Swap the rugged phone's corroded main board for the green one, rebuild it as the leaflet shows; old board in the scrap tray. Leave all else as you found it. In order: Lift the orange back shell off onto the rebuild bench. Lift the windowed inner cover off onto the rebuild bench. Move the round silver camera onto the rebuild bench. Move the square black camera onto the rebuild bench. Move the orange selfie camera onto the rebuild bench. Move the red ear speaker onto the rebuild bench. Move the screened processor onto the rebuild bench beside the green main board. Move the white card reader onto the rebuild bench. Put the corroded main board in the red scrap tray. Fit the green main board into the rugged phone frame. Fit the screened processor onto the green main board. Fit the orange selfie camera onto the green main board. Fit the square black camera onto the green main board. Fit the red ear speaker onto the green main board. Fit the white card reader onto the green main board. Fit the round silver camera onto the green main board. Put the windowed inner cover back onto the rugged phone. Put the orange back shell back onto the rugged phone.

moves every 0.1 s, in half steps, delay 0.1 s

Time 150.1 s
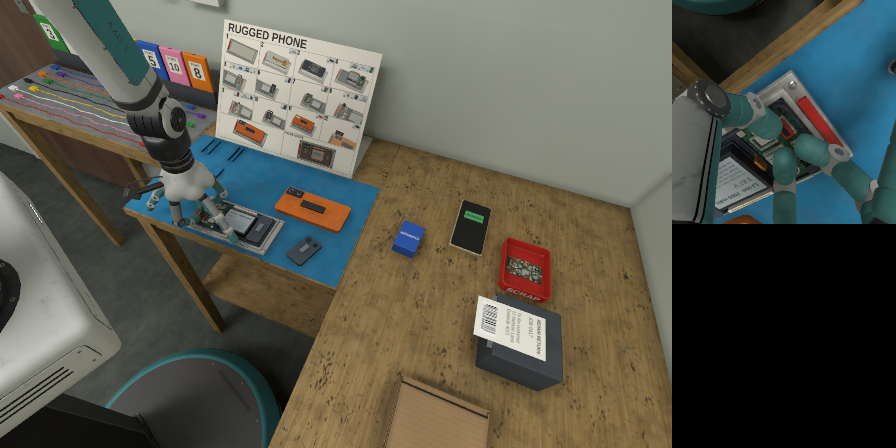C552 R430641368502600499537500593016t500484633i611464631m509513633r491513632l389464631e421483335

R499480498
R501490497
R501498497l499500499
Ri502499498
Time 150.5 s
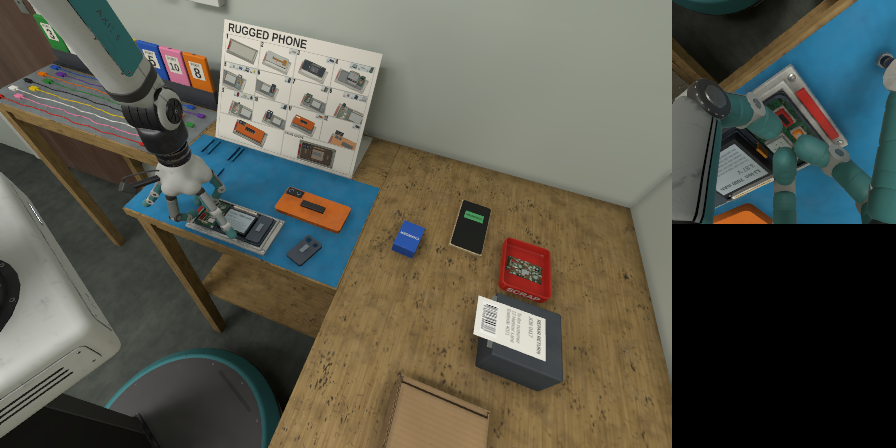C552 R430637368502600499537500593016t500484633i609465633m509513633r491513632l389464631e420480331

R500498500t500499500i502499498m501501500r498501501
R495498507501496502500t500498500
R490498519501488502500
R481498537500478500500i504499496r499501500
R473498555500468500500
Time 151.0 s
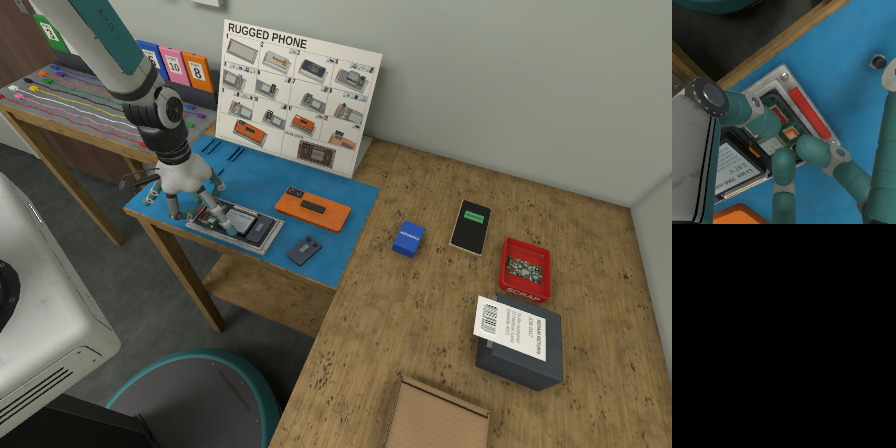C552 R429638370501600500534500594019t500482633i608465634m510514633r490514633l389464631e419481332

R463500572501458502500i503499498
R459502581501454502500
R461506575501456502500i504499496
R468510564501462502500
